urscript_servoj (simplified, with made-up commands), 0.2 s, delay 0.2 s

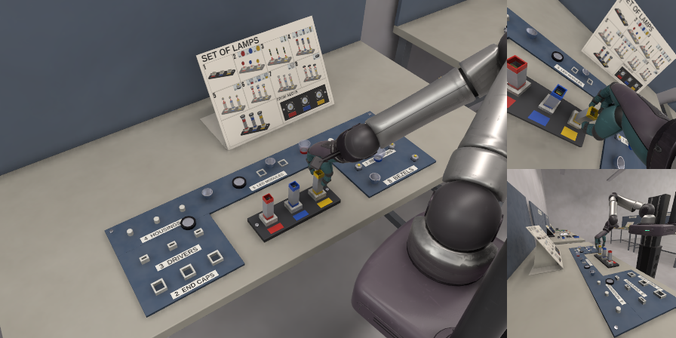R joints 73 65 60 129 -139 43 95, 457 -106 80, 2 -1 -100, 98 -18 3, 19, tips 15 23 124, 15 71 126, 6 44 71, -10 40 62, -22 39 56. Torso joints 807. Camera -89 574 962, 55 -46 -70, -67 -75 -3
servoj([1.2708, 1.1402, 1.0478, 2.2513, -2.4251, 0.7533, 1.6632])
rq_move(204)
set_thumb([0.015, 0.023, 0.124])
set_index([0.015, 0.071, 0.126])
set_middle([0.006, 0.044, 0.071])
set_ring([-0.010, 0.040, 0.062])
set_little([-0.022, 0.039, 0.056])
set_torso([0.807])

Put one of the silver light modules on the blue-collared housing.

servoj([1.3225, 0.9636, 1.1328, 2.2678, -2.2251, 0.6518, 1.5883])
set_index([0.015, 0.070, 0.126])
set_middle([0.006, 0.044, 0.074])
set_ring([-0.010, 0.041, 0.065])
set_little([-0.022, 0.039, 0.059])
